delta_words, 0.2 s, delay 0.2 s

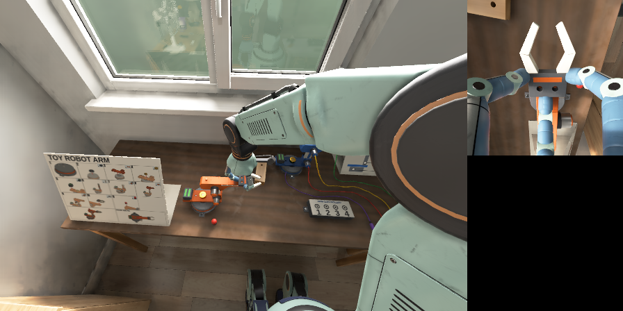R 30 527 316, 3 100 3, -53 4 -85, 36, tips 0 -28 147, 27 18 147, -15 10 145. Base. Camera 724, 0 78 63, 100 0 0

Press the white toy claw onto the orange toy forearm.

R down 11 close 16t501525489i475475484m511493494 B500500500
